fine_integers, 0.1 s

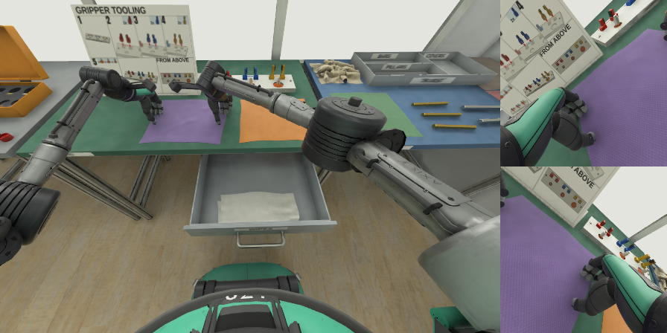R 676 86 836, 0 -1 -100, 100 0 0, 44, tips 15 15 125, 21 76 125, 4 73 126, -12 65 122, -28 73 110. L 689 322 835, 1 0 -100, -100 7 -1, 40, tips 14 -14 124, 21 -70 125, 4 -68 125, -12 -67 122, -28 -68 109. Base. Head -3 46. Camera 148 -4 1248, 57 -3 -82, -5 -100 1
67627,8553,83561,22171,22159,-18,4384,1461,1540,12495,2093,7556,12513,383,7291,12581,-1245,6529,12206,-2804,7258,10958,68877,32157,83518,-21301,22947,-50,3993,1435,-1424,12445,2062,-7003,12513,443,-6833,12537,-1230,-6709,12158,-2780,-6823,10921,0,0,0,-501,7992

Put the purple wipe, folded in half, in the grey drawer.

67650,8546,83030,22195,22170,-78,2822,1561,2340,12395,2093,7256,12513,385,6988,12562,-1245,6829,12206,-2701,6874,10957,68904,32198,83086,-21320,22973,-1,3489,1465,-1524,12447,2062,-6603,12514,443,-6333,12537,-1230,-6209,12158,-2780,-6323,10921,-1,-15,2,-508,7988
